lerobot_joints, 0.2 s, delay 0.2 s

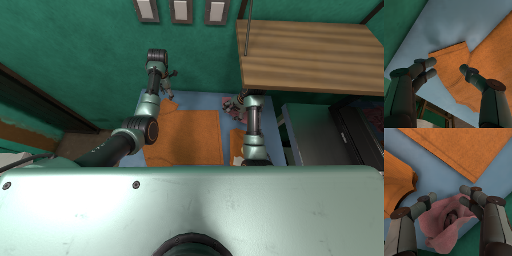R joints 12 0 105 6 -111 -34, 486 -214 80, 11 10 -99, 80 59 14, 40, tips 0 -29 145, 12 28 147, -12 28 147. L joints 40 -12 62 -9 -102 41, 612 137 89, 0 0 -100, -81 -58 0, 41, tips 0 30 146, 12 -29 147, -12 -29 147. Torso joints 756. Base. Head 0 65. Camera 115 -1 695, 42 0 -91, -1 -100 0
{"right_j1.pos": 11.6, "right_j2.pos": -0.2, "right_j3.pos": 105.4, "right_j4.pos": 5.8, "right_j5.pos": -110.6, "right_j6.pos": -34.1, "right_grip.pos": 32, "right_thumb_x.pos": 0.0, "right_thumb_y.pos": -29.1, "right_thumb_z.pos": 145.5, "right_index_x.pos": 11.5, "right_index_y.pos": 28.3, "right_index_z.pos": 146.6, "right_middle_x.pos": -11.5, "right_middle_y.pos": 28.3, "right_middle_z.pos": 146.6, "left_j1.pos": 40.4, "left_j2.pos": -11.7, "left_j3.pos": 61.6, "left_j4.pos": -9.1, "left_j5.pos": -102.3, "left_j6.pos": 41.2, "left_grip.pos": 33, "left_thumb_x.pos": 0.0, "left_thumb_y.pos": 29.8, "left_thumb_z.pos": 145.6, "left_index_x.pos": 11.5, "left_index_y.pos": -28.5, "left_index_z.pos": 146.6, "left_middle_x.pos": -11.5, "left_middle_y.pos": -28.5, "left_middle_z.pos": 146.6, "t1.pos": 756.0, "forward.pos": 0.0, "left.pos": 0.0, "turn_left.pos": 0.0, "pan.pos": -0.4, "tilt.pos": 64.8}

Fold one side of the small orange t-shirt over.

{"right_j1.pos": 16.9, "right_j2.pos": -6.4, "right_j3.pos": 96.2, "right_j4.pos": 0.6, "right_j5.pos": -109.4, "right_j6.pos": -18.9, "right_grip.pos": 32, "right_thumb_x.pos": 0.0, "right_thumb_y.pos": -29.1, "right_thumb_z.pos": 145.2, "right_index_x.pos": 11.5, "right_index_y.pos": 28.1, "right_index_z.pos": 146.7, "right_middle_x.pos": -11.5, "right_middle_y.pos": 28.1, "right_middle_z.pos": 146.7, "left_j1.pos": 40.4, "left_j2.pos": -9.9, "left_j3.pos": 58.7, "left_j4.pos": -7.7, "left_j5.pos": -99.4, "left_j6.pos": 25.7, "left_grip.pos": 32, "left_thumb_x.pos": 0.0, "left_thumb_y.pos": 29.5, "left_thumb_z.pos": 145.9, "left_index_x.pos": 11.5, "left_index_y.pos": -28.3, "left_index_z.pos": 147.0, "left_middle_x.pos": -11.5, "left_middle_y.pos": -28.3, "left_middle_z.pos": 147.0, "t1.pos": 756.1, "forward.pos": -0.1, "left.pos": -0.1, "turn_left.pos": 0.0, "pan.pos": -0.4, "tilt.pos": 64.8}
